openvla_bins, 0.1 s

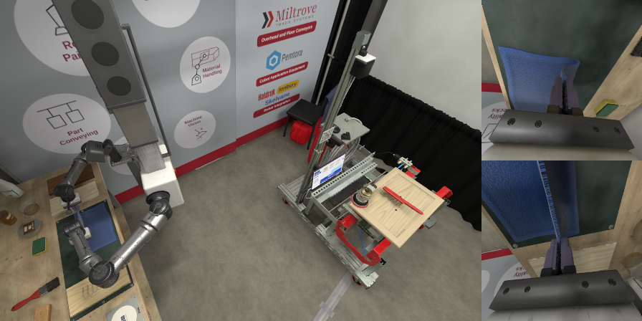R -1045 297 1458, -11 70 71, -81 35 -47, 4. L -886 470 1312, -11 70 71, -81 35 -47, 4. Base. Camera 1428, 1 -65 -76

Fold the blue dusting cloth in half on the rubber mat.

133 127 131 125 124 131 0 133 127 132 125 124 131 0 128 128 128
